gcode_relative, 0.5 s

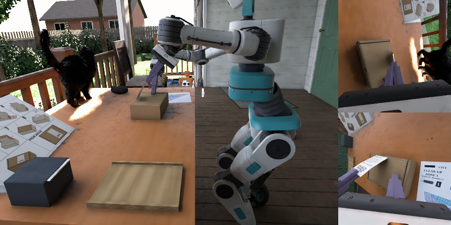R 534 -2 85, -1 60 -80, 12 -79 -60, 0. L 523 88 174, 64 9 -76, 76 7 64, 0. Base. Camera 127 1146 413, 25 -90 -35, -97 -25 -5

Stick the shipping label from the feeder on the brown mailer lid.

T2 G91 G1 X-28.6 Y-3.1 Z-36.7 A-0.5 B2.7 C0.0 S0.0
